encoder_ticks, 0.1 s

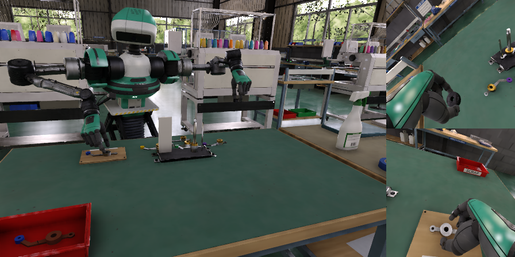R joints 78 91 -88 137 36 -55 102, 451 -276 41, 17 31 -94, 87 -49 0, 27, tips 15 18 124, 15 75 125, 6 44 74, -10 40 66, -22 39 60. L joints 99 75 -74 106 83 -69 18, 549 318 204, -1 0 -100, -97 23 1, 15, tips 15 -26 124, 16 -68 125, 7 -45 63, -10 -43 56, -22 -42 51. Torso joints 198. Base. Camera 1396 -486 428, -79 52 -31, 54 84 3
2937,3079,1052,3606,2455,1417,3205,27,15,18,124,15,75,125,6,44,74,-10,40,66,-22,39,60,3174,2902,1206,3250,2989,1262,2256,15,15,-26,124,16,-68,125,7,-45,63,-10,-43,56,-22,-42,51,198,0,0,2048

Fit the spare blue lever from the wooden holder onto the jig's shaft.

2933,3075,1049,3600,2449,1425,3203,26,15,17,124,15,75,125,6,44,74,-10,40,66,-21,39,59,3174,2902,1206,3251,2989,1262,2256,0,16,-40,121,18,-53,121,7,-45,63,-10,-43,56,-21,-42,51,198,0,0,2048
